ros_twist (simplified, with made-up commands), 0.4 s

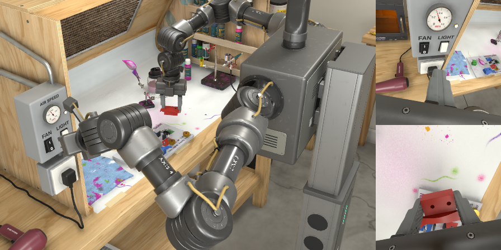R 539 -140 80, 1 0 -100, -93 -37 -1, 51. L 399 523 363, 73 -38 -57, -47 -88 0, 0. Base. Camera -316 1232 1025, 42 -73 -53, -87 -49 -1

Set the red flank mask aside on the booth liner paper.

right_twist: {linear: {x: -0.030, y: -0.093, z: -0.033}, angular: {x: 0.02, y: 0.01, z: -1.30}}
right_gripper: {position: 0.042}
left_twist: {linear: {x: 0.000, y: 0.000, z: 0.000}, angular: {x: 0.00, y: 0.00, z: 0.00}}
left_gripper: {position: 0.000}
cmd_vel: {linear: {x: 0.000, y: 0.000}, angular: {z: 0.000}}
